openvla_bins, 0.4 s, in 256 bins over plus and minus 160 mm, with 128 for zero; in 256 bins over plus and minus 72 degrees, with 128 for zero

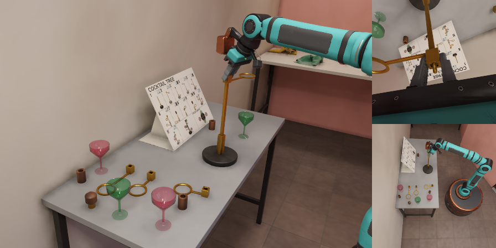R 159 -182 1242, -38 65 66, -70 27 -66, 24. Camera 707, 4 -91 -42

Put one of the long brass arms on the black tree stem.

127 130 130 144 122 144 50
